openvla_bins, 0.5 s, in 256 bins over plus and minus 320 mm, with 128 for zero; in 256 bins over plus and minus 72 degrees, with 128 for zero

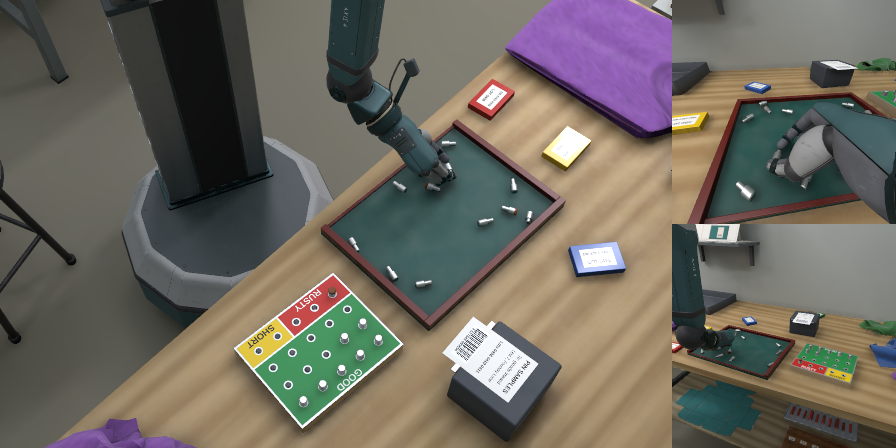R 195 -99 1371, 63 25 74, 28 81 -52, 11, tips 16 27 124, 16 63 125, 6 43 73. Camera 1133, -1 -54 -84

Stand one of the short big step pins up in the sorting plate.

128 127 126 128 128 128 46 128 128 128 128 130 128 128 128 128
